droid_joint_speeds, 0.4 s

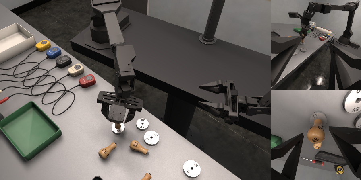R joints 47 39 68 -14 68 27, 461 -100 72, 24 -7 -97, -40 90 -17, 60. L joints 44 7 150 152 69 11, 285 130 175, 35 -94 0, -94 -35 1, 66. Camera 796 194 756, -54 -35 -76, -53 85 -1

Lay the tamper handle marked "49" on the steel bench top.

[0.26, -0.10, 0.45, -0.96, -0.35, 1.61, 0.09, 0.00, 0.00, 0.00, 0.00, 0.00, 0.00, 0.00]
